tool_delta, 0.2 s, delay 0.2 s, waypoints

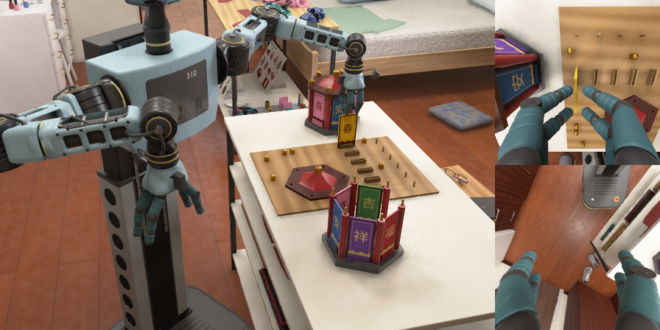R -166 665 903, 0 100 0, 68 0 74, 112, tips 19 -66 131, 19 66 131, -19 66 131, -19 -66 131. L 338 817 1732, 0 100 0, 20 0 -98, 13, tips 19 15 131, 19 -14 131, -19 -15 131, -19 14 131. Base. Camera 979, -1 51 86, 100 1 0

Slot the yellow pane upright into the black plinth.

R500499500500500500500 L497497528500500500499t500500500i500500500m500500500r500500500 B500500499
